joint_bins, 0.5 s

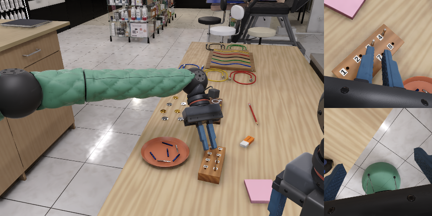R joints 89 38 -82 97 90 -98 59, 820 -145 208, 0 0 -100, 0 -100 0, 110. L joints 82 27 -89 41 133 -90 79, 1010 232 69, -27 -68 -68, -93 36 0, 14. Torso joints 627. Camera 530 -210 547, 50 72 -48, 81 -58 -2

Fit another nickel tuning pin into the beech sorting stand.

128 128 128 128 128 128 128 255 150 146 101 170 79 147 145 33 128
